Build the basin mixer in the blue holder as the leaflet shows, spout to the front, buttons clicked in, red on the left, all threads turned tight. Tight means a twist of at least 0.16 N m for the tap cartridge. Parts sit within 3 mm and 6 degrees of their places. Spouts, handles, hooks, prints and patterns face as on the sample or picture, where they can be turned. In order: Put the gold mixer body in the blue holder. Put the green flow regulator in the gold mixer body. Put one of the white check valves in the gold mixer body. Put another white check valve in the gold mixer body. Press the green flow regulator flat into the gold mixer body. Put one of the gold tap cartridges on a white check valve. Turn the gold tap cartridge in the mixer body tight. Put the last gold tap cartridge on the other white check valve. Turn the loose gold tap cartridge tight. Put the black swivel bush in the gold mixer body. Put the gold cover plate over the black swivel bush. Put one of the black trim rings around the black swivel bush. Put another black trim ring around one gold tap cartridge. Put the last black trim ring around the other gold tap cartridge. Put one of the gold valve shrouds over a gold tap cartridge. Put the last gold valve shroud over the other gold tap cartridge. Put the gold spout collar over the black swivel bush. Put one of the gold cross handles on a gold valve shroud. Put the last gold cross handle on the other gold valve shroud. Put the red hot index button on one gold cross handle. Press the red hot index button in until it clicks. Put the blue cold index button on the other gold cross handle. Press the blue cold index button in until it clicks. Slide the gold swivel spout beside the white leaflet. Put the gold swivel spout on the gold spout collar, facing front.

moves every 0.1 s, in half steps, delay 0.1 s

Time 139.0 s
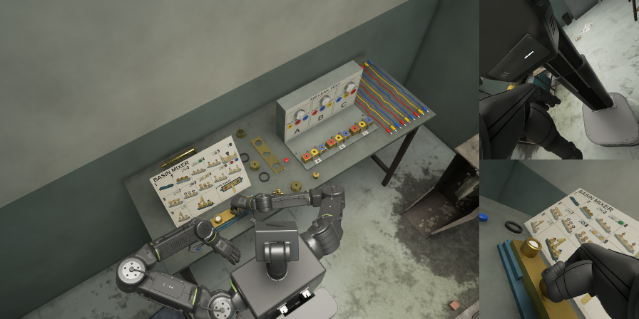C558 R461912428467594505414468540000t532536566i515536603m505534554r491532549l481531546e570871419 L457872359500600501414499552077t512507604i518418606m504415605r490415602l476415587e388805325

R431484455
R428488455
R439494461
R451498468
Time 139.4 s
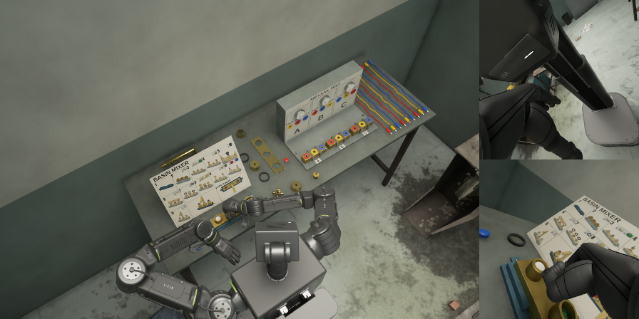C558 R450907421467594505414468540000t532536566i516533602m505534554r491532549l481531546e560875419 L457872359500600501414499552077t512507604i518418606m504415605r490415602l476415587e388805325

R471502479
hold
hold
hold
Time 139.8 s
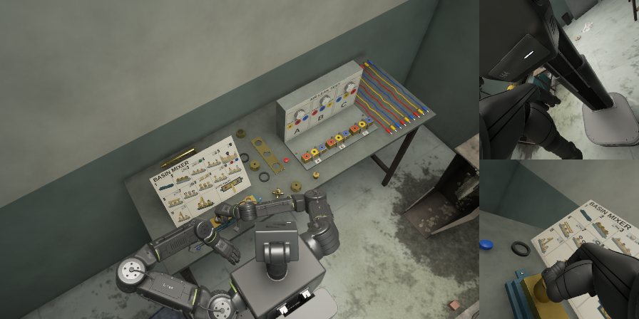C558 R443907417467594505414468540000t532536566i516533602m505534554r491532549l481531546e552878418 L457872359500600501414499552077t512507604i518418606m504415605r490415602l476415587e388805325

hold
hold
R503500500
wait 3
Rt495500501i499505502m501503509r500501504l500501504
Rt486501502
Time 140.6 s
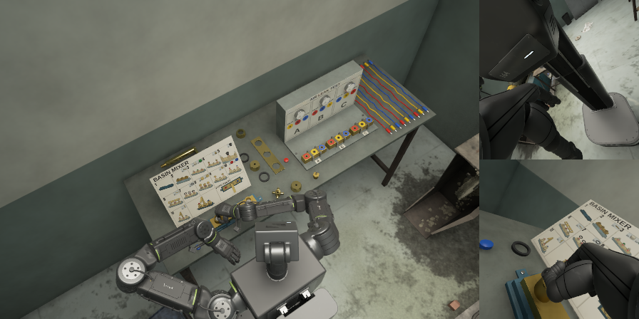C558 R443908417467594505414468540000t532536566i516533602m505534554r491532549l481531546e553878418 L457872359500600501414499552077t512507604i518418606m504415605r490415602l476415587e388805325

Ri499506502
Rm500501502r500501503
Ri500501500
Ri500501501
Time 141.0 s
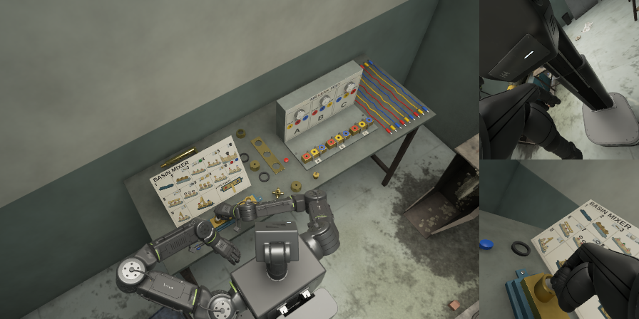C558 R443908417467594505414468540000t518537568i515538604m505537563r491533554l481532550e553878418 L457872359500600501414499552077t512507604i518418606m504415605r490415602l476415587e388805325

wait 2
Ri499502501
hold
R503502500
R502506501500500503500
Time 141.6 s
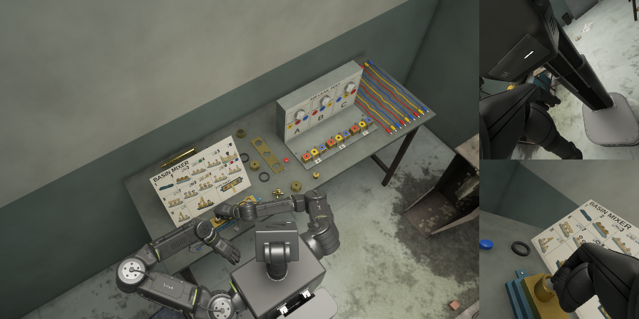C558 R443908417467594505414468540000t518537568i514540605m505537562r491534555l481532550e553878418 L457872359500600501414499552077t512507604i518418606m504415605r490415602l476415587e388805325

R502514501
R501518498
R501522498
R501522498
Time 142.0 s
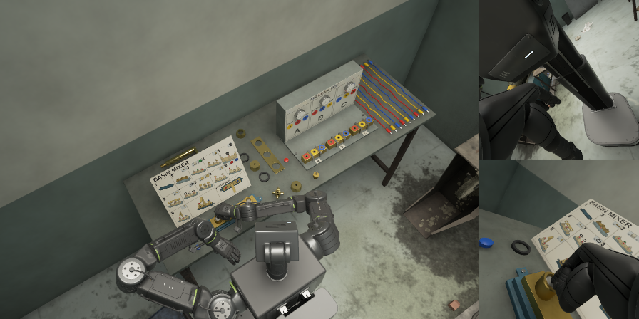C558 R443909417466594505415467540000t518537568i515540604m505537562r491534555l481532550e553879417 L457872359500600501414499552077t512507604i518418606m504415605r490415602l476415587e388805325

R501522498
R501530498
R500532500
R500532500
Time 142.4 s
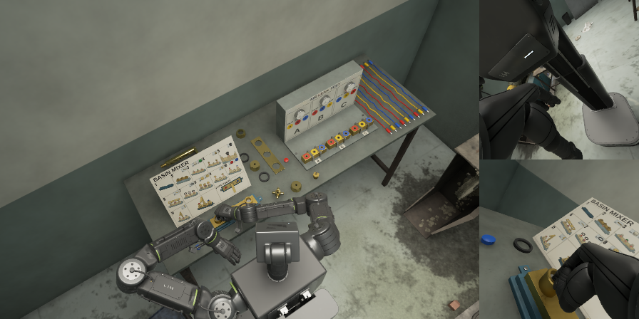C558 R444912417465594506415466540000t518537568i514540605m505537562r491534555l481532550e553880416 L457872359500600501414499552077t512507604i518418606m504415605r490415602l476415587e388805325

R501532498
R501532498
R501528498i500501500
R501528498i500501500
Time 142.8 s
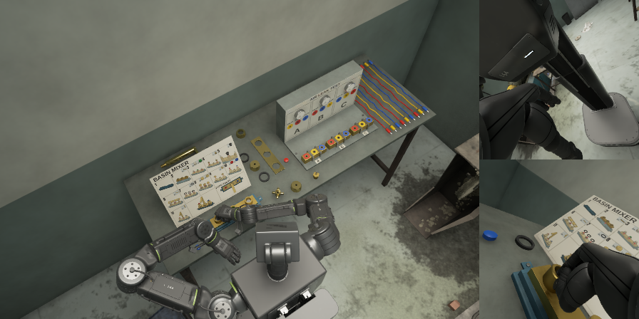C558 R443915417465593506415466540000t518537568i514541605m505537562r491534555l481532550e554881414 L457872359500600501414499552077t512507604i518418606m504415605r490415602l476415587e388805325

hold
hold
hold
R500508500e497494507
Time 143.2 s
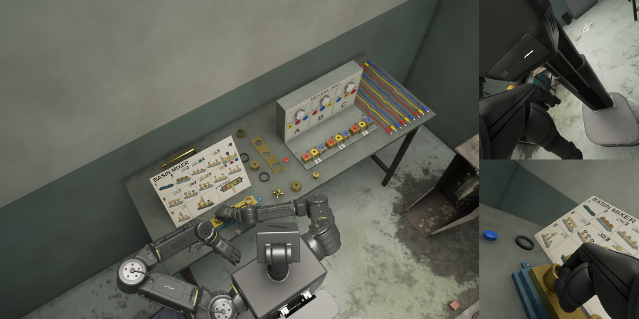C558 R443915417464593506415465540000t518537568i514541605m505537562r491534555l481532550e554881414 L457872359500600501414499552077t512507604i518418606m504415605r490415602l476415587e388805325

R500488500
R500468500
R503450500
R513444503i500501500
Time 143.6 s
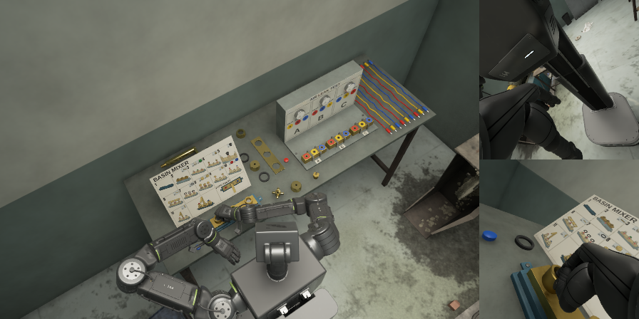C558 R443914417466594505415467540000t518537568i515539604m505537562r491534555l481532550e553880416 L456873360500600501414499552077t512507604i518418606m504415605r490415602l476415587e388805325

R524452509i500501500
R542468521i500501500
R559482535i499500500
R572494542i499500500
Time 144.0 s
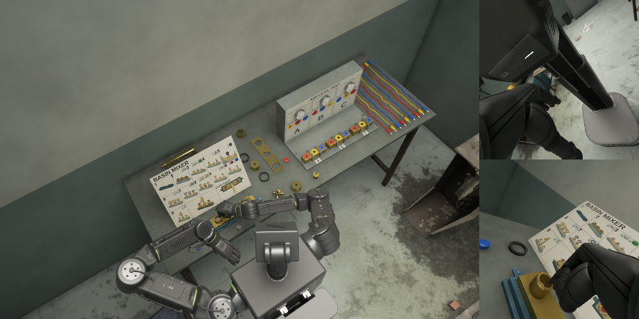C558 R447905419466594506415467540000t518537568i515538604m505537562r491534555l481532550e556876419 L457872359500600501414499552077t512507604i518418606m504415605r490415602l476415587e388805325

R575500544i500501501
R564510536i500502501
R547518525
R526518513
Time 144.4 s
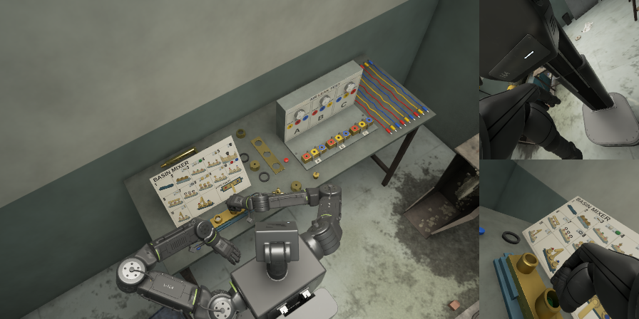C558 R458905426466594505415467540000t518537568i515539604m505537562r491534555l481532550e569871420 L457872359500600501414499552077t512507604i518418606m504415605r490415602l476415587e388805325

hold
hold
R501500498
hold
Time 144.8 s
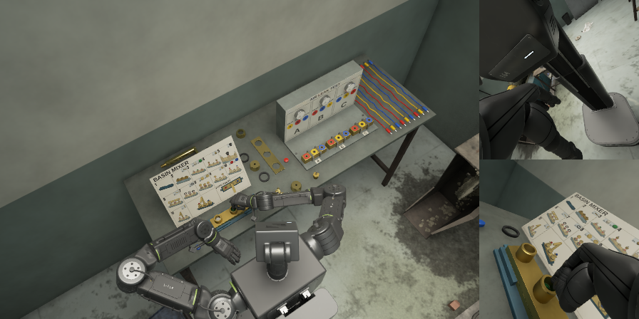C558 R461907428466594505415467540000t518537568i515540605m505537562r491534555l481532550e572870419 L457872359500600501414499552077t512507604i518418606m504415605r490415602l476415587e388805325

hold
R504506498e500496503
R505516497
R507522495
R505522494
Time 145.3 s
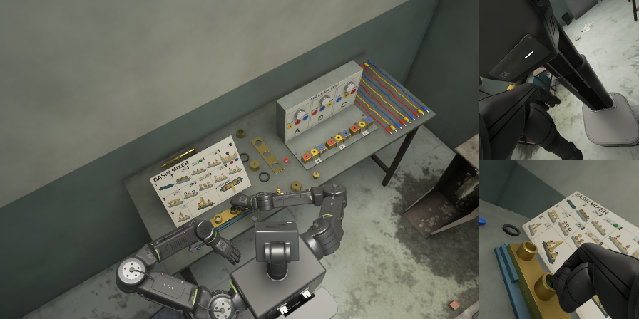C558 R462909428466594505415467540000t518537568i515540605m505537562r491534555l481532550e572870419 L457872359500600501414499552077t512507604i518418606m504415605r490415602l476415587e388805325

R502518497
R501514498
R501510498
R501506498
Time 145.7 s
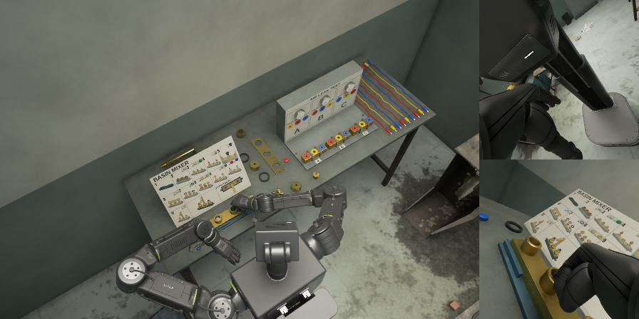C558 R462912428466594505415467540000t518537568i515541605m505537562r491534555l481532550e572871418 L457872359500600501414499552077t512507604i518418606m504415605r490415602l476415587e388805325

hold
hold
Ri500499500
hold
Ri499498499
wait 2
R501498496i500499500
hold
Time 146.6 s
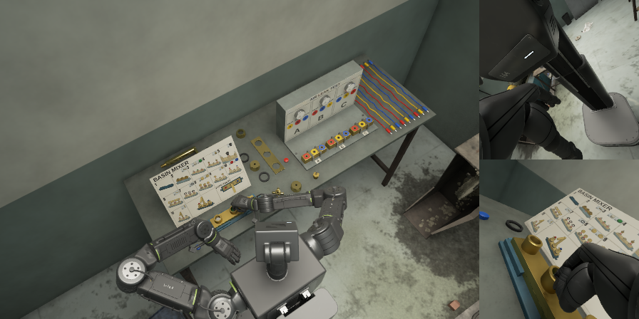C558 R462913428466594505415467540000t518537568i514540605m505537562r491534555l481532550e572872418 L457872359500600501414499552077t512507604i518418606m504415605r490415602l476415587e388805325

hold
Ri500497499
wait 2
R498500499
R494500501
R492500501
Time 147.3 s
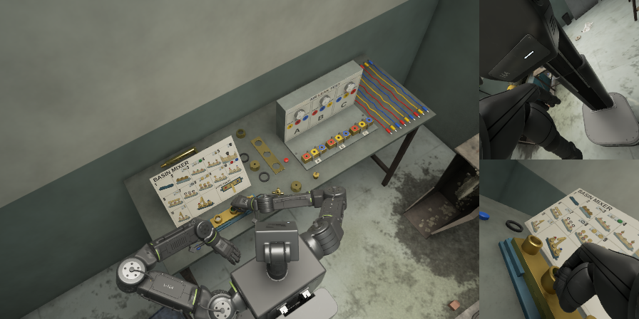C558 R462913428466594505415467540000t518537568i514541605m505537562r491534555l481532550e572872418 L457872359500600501414499552077t512507604i518418606m504415605r490415602l476415587e388805325

R492500501
R492500501
R493500502
R494500501
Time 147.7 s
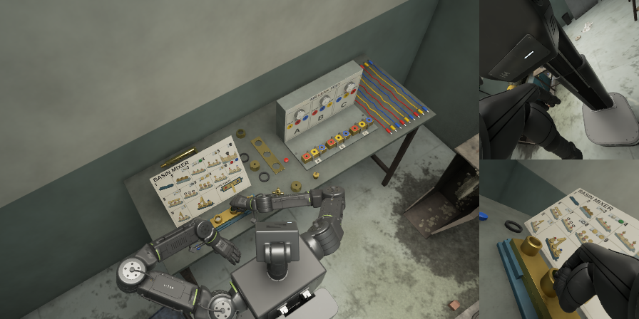C558 R461913428466594505415467540000t518537568i515536603m505537562r491534555l481532550e571872418 L457872359500600501414499552077t512507604i518418606m504415605r490415602l476415587e388805325

hold
hold
Ri498507502
hold
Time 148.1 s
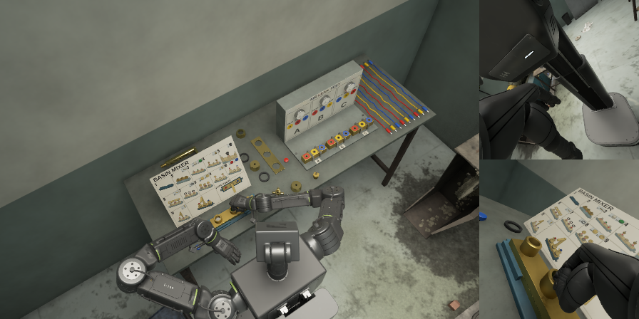C558 R460913428466594505415467540000t518537568i515535603m505537562r491534555l481532550e570872418 L457872359500600501414499552077t512507604i518418606m504415605r490415602l476415587e388805325

Ri498508503
R497502500502500504500i498509503
R496502502504500508500
R494504501506500512500i498508503
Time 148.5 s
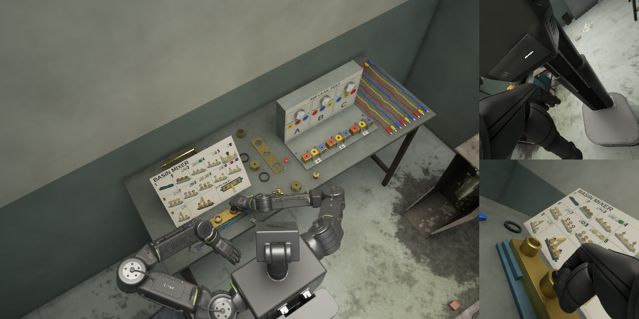C558 R460913428466594505415466540000t518536568i515535603m505537562r491534555l481532550e570872418 L457872359500600501414499552077t512507604i518418606m504415605r490415602l476415587e388805325

R493504502507502513500i498509503
R493504502507502516500
R493506502507502513500i497511504
R494506501505502509500i497513505
